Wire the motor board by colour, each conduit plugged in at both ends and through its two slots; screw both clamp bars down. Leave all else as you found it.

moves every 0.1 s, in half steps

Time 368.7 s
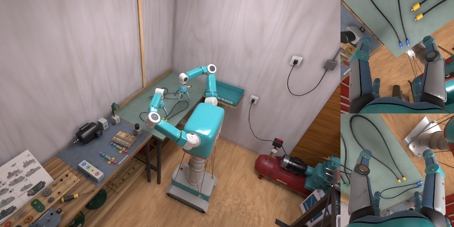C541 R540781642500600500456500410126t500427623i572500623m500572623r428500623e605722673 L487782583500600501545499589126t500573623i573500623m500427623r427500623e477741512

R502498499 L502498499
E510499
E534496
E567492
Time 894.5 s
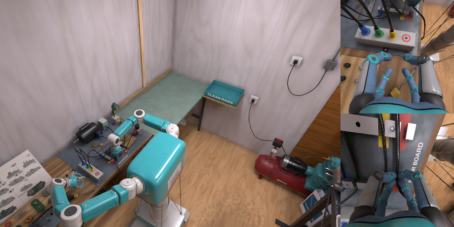C541 R404833498500600500532500405008t500489622i512500622m500511622r489500621e447772556 L355813434530571564584449518036t500525623i525500623m500476623r475500623e388757349

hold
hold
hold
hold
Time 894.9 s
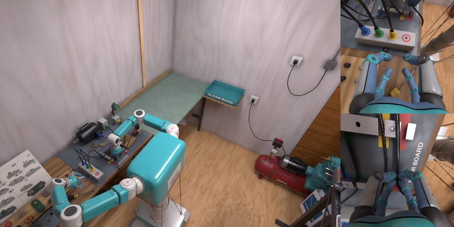C541 R404833498500600500532500405008t500489622i512500622m500511622r489500621e447772556 L355813434530571564584449518036t500525623i525500623m500476623r475500623e388757349

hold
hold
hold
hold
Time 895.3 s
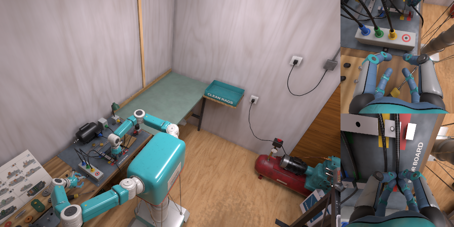C541 R404833498500600500532500405008t500489622i512500622m500511622r489500621e447772556 L355813434530571564584449518036t500525623i525500623m500476623r475500623e388757349

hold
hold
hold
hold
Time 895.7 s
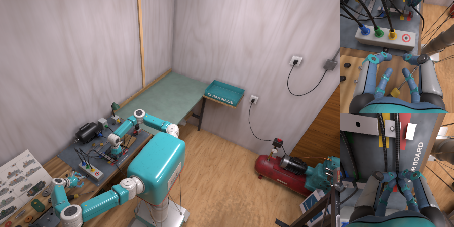C541 R404833498500600500532500405008t500489622i512500622m500511622r489500621e447772556 L355813434530571564584449518036t500525623i525500623m500476623r475500623e388757349

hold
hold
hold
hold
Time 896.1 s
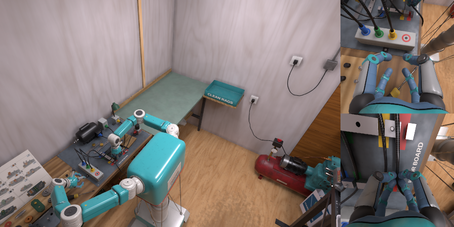C541 R404833498500600500532500405008t500489622i512500622m500511622r489500621e447772556 L355813434530571564584449518036t500525623i525500623m500476623r475500623e388757349

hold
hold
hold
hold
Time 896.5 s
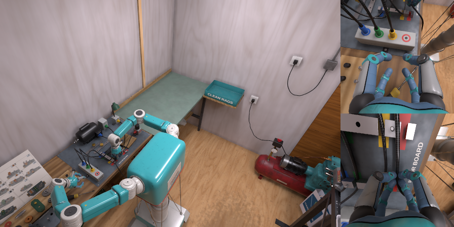C541 R404833498500600500532500405008t500489622i512500622m500511622r489500621e447772556 L355813434530571564584449518036t500525623i525500623m500476623r475500623e388757349

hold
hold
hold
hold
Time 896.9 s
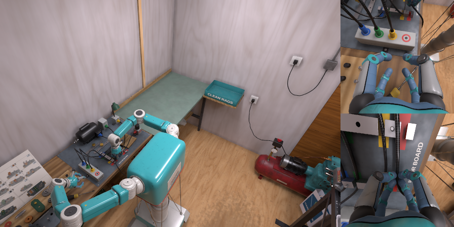C541 R404833498500600500532500405008t500489622i512500622m500511622r489500621e447772556 L355813434530571564584449518036t500525623i525500623m500476623r475500623e388757349

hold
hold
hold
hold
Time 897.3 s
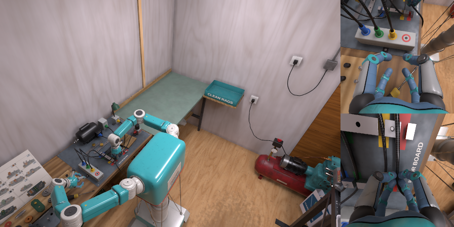C541 R404833498500600500532500405008t500489622i512500622m500511622r489500621e447772556 L355813434530571564584449518036t500525623i525500623m500476623r475500623e388757349

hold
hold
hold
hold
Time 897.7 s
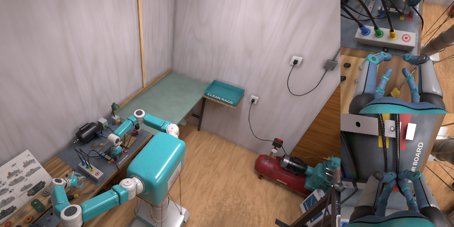C541 R404833498500600500532500405008t500489622i512500622m500511622r489500621e447772556 L355813434530571564584449518036t500525623i525500623m500476623r475500623e388757349

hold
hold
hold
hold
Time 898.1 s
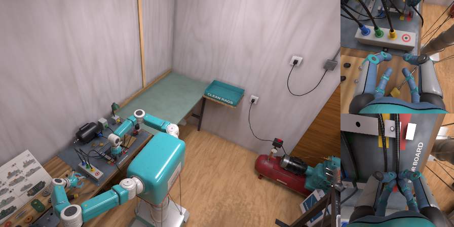C541 R404833498500600500532500405008t500489622i512500622m500511622r489500621e447772556 L355813434530571564584449518036t500525623i525500623m500476623r475500623e388757349

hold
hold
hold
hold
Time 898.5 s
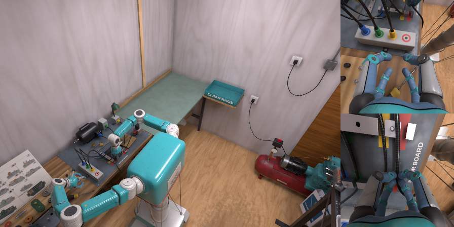C541 R404833498500600500532500405008t500489622i512500622m500511622r489500621e447772556 L355813434530571564584449518036t500525623i525500623m500476623r475500623e388757349

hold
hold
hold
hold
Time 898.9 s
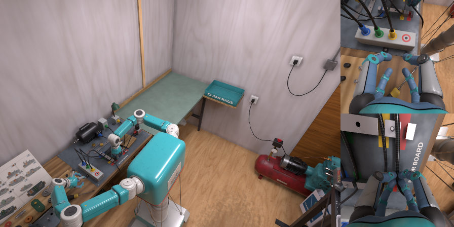C541 R404833498500600500532500405008t500489622i512500622m500511622r489500621e447772556 L355813434530571564584449518036t500525623i525500623m500476623r475500623e388757349

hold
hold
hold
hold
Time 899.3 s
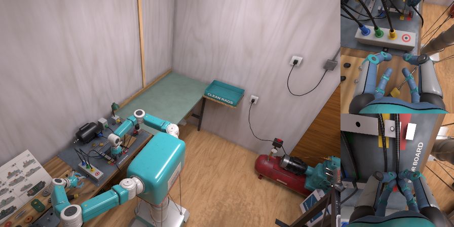C541 R404833498500600500532500405008t500489622i512500622m500511622r489500621e447772556 L355813434530571564584449518036t500525623i525500623m500476623r475500623e388757349

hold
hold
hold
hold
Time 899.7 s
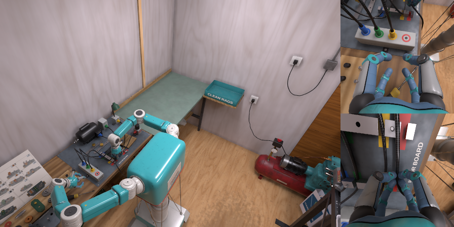C541 R404833498500600500532500405008t500489622i512500622m500511622r489500621e447772556 L355813434530571564584449518036t500525623i525500623m500476623r475500623e388757349

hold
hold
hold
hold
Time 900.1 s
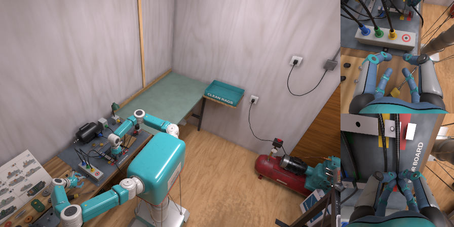C541 R404833498500600500532500405008t500489622i512500622m500511622r489500621e447772556 L355813434530571564584449518036t500525623i525500623m500476623r475500623e388757349

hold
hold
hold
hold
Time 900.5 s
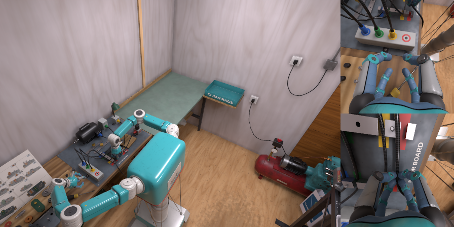C541 R404833498500600500532500405008t500489622i512500622m500511622r489500621e447772556 L355813434530571564584449518036t500525623i525500623m500476623r475500623e388757349

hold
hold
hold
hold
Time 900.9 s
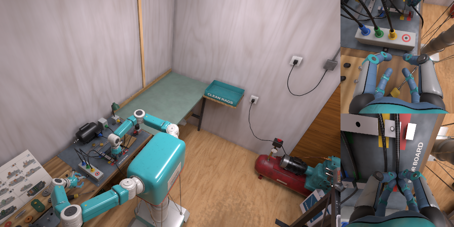C541 R404833498500600500532500405008t500489622i512500622m500511622r489500621e447772556 L355813434530571564584449518036t500525623i525500623m500476623r475500623e388757349

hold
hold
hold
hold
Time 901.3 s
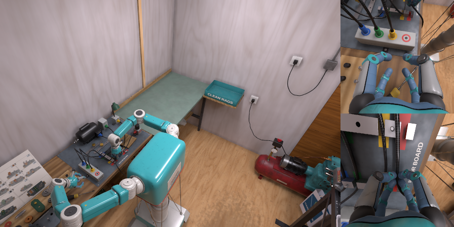C541 R404833498500600500532500405008t500489622i512500622m500511622r489500621e447772556 L355813434530571564584449518036t500525623i525500623m500476623r475500623e388757349

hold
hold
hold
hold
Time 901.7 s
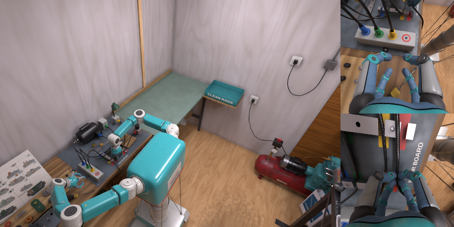C541 R404833498500600500532500405008t500489622i512500622m500511622r489500621e447772556 L355813434530571564584449518036t500525623i525500623m500476623r475500623e388757349

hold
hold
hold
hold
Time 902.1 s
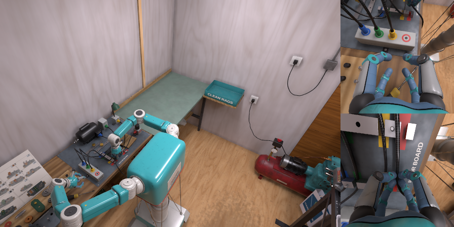C541 R404833498500600500532500405008t500489622i512500622m500511622r489500621e447772556 L355813434530571564584449518036t500525623i525500623m500476623r475500623e388757349

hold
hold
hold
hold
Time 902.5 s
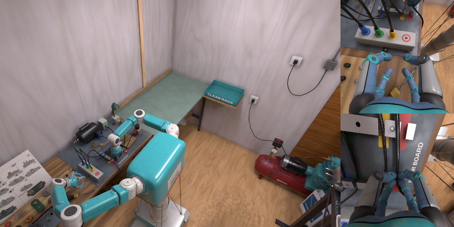C541 R404833498500600500532500405008t500489622i512500622m500511622r489500621e447772556 L355813434530571564584449518036t500525623i525500623m500476623r475500623e388757349

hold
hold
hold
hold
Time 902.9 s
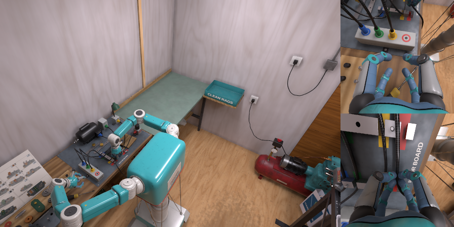C541 R404833498500600500532500405008t500489622i512500622m500511622r489500621e447772556 L355813434530571564584449518036t500525623i525500623m500476623r475500623e388757349

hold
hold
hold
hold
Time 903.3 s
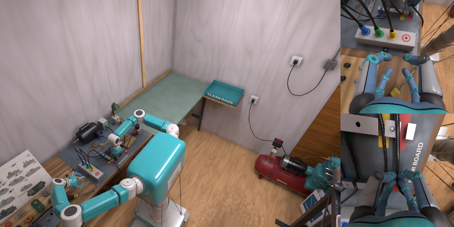C541 R404833498500600500532500405008t500489622i512500622m500511622r489500621e447772556 L355813434530571564584449518036t500525623i525500623m500476623r475500623e388757349

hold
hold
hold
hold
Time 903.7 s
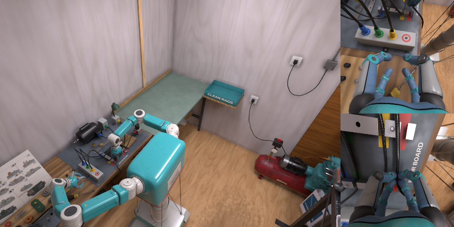C541 R404833498500600500532500405008t500489622i512500622m500511622r489500621e447772556 L355813434530571564584449518036t500525623i525500623m500476623r475500623e388757349

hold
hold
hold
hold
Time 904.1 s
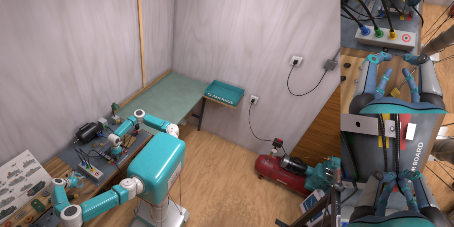C541 R404833498500600500532500405008t500489622i512500622m500511622r489500621e447772556 L355813434530571564584449518036t500525623i525500623m500476623r475500623e388757349

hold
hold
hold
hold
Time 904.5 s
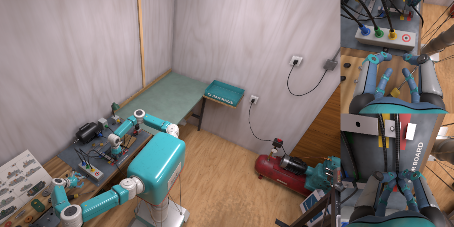C541 R404833498500600500532500405008t500489622i512500622m500511622r489500621e447772556 L355813434530571564584449518036t500525623i525500623m500476623r475500623e388757349

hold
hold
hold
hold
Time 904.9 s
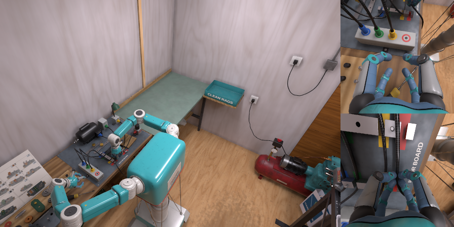C541 R404833498500600500532500405008t500489622i512500622m500511622r489500621e447772556 L355813434530571564584449518036t500525623i525500623m500476623r475500623e388757349

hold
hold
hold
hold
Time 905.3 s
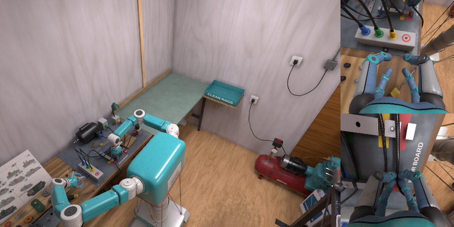C541 R404833498500600500532500405008t500489622i512500622m500511622r489500621e447772556 L355813434530571564584449518036t500525623i525500623m500476623r475500623e388757349

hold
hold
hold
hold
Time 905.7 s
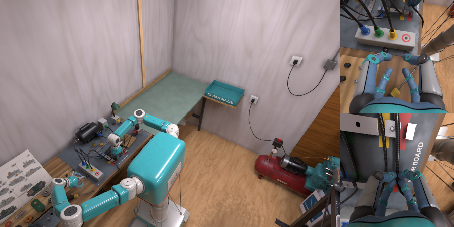C541 R404833498500600500532500405008t500489622i512500622m500511622r489500621e447772556 L355813434530571564584449518036t500525623i525500623m500476623r475500623e388757349

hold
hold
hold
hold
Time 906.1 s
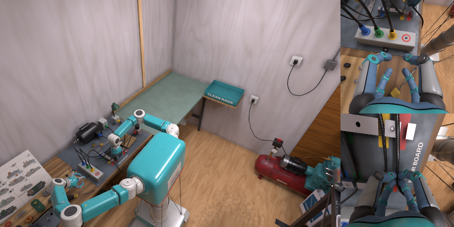C541 R404833498500600500532500405008t500489622i512500622m500511622r489500621e447772556 L355813434530571564584449518036t500525623i525500623m500476623r475500623e388757349

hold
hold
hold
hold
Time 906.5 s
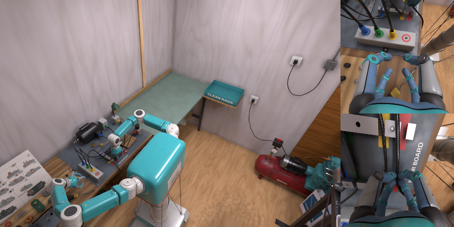C541 R404833498500600500532500405008t500489622i512500622m500511622r489500621e447772556 L355813434530571564584449518036t500525623i525500623m500476623r475500623e388757349

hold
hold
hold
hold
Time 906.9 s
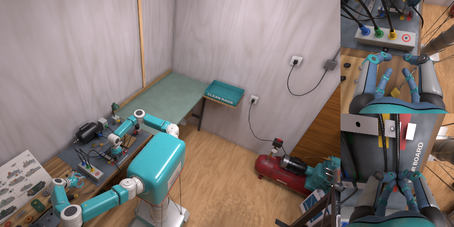C541 R404833498500600500532500405008t500489622i512500622m500511622r489500621e447772556 L355813434530571564584449518036t500525623i525500623m500476623r475500623e388757349

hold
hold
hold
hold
